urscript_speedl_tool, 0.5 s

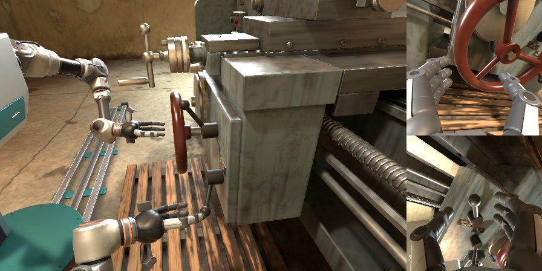R -46 493 466, 86 21 47, -50 56 66, 74, tips 0 -48 145, 23 44 147, 0 44 147, -23 44 147. L -192 462 888, 100 5 -4, -2 -29 -96, 86, tips 0 55 145, 23 -49 147, 0 -49 147, -23 -49 147. Camera 989, -1 48 88, 100 2 0

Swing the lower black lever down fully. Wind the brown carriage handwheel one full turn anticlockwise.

speedl(in_tool([0.000, 0.000, 0.080, -0.01, -0.01, -0.21]), a=5) # right
rq_move(177) # right
set_thumb([0.000, 0.028, 0.000]) # right
set_index([0.000, -0.036, 0.000]) # right
set_middle([0.000, -0.036, 0.000]) # right
set_ring([0.000, -0.036, 0.000]) # right
speedl(in_tool([0.023, -0.058, 0.109, 0.30, 0.18, -0.02]), a=5) # left
rq_move(150) # left
set_thumb([0.000, -0.023, 0.000]) # left
set_index([0.000, 0.034, 0.000]) # left
set_middle([0.000, 0.034, 0.000]) # left
set_ring([0.000, 0.034, 0.000]) # left
